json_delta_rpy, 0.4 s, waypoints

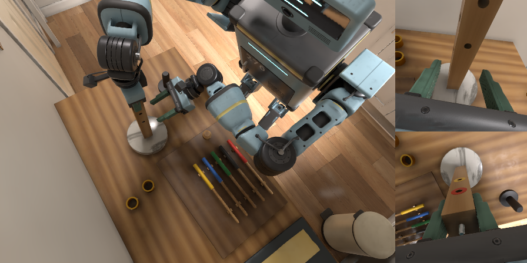R 573 -159 299, 3 -2 -100, -25 -97 1, 36. L 515 -139 199, 82 -31 -48, -35 -94 0, 60. Base. Camera 692 192 925, -29 -24 -93, -73 68 5

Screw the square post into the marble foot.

{"right": {"position": {"x": -1.4, "y": 1.0, "z": -1.1}, "rotation": {"roll": -0.3, "pitch": -0.3, "yaw": -37.1}, "grip": 0.24}, "left": {"position": {"x": -0.3, "y": 0.3, "z": 0.3}}}
